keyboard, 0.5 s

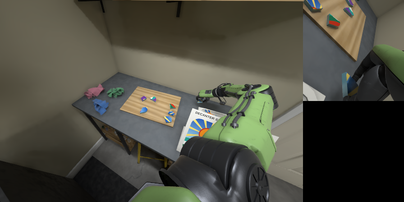R 398 590 576, 12 95 29, -88 -4 47, 17, tips 15 24 124, 15 68 125, 7 45 63, -10 43 56. Base. Head -40 45. Camera 674, 0 72 70, 100 0 0

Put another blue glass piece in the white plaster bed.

> d18 f28 s56 k5 q7 x15
